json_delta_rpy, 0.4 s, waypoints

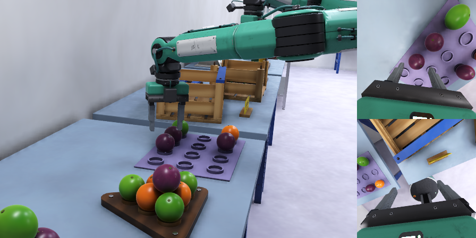R 576 52 265, 0 0 -100, 0 -100 0, 110. L 637 509 85, 0 0 -100, -72 -69 0, 68. Camera 70 1473 415, 46 -85 -27, -87 -49 4

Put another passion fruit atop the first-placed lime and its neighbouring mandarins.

{"right": {"rotation": {"roll": 0.1, "pitch": -0.1, "yaw": 0.0}}, "left": {"position": {"x": -0.2, "y": 1.4, "z": -26.1}, "rotation": {"roll": 0.2, "pitch": -0.4, "yaw": 0.0}, "grip": 0.59}}
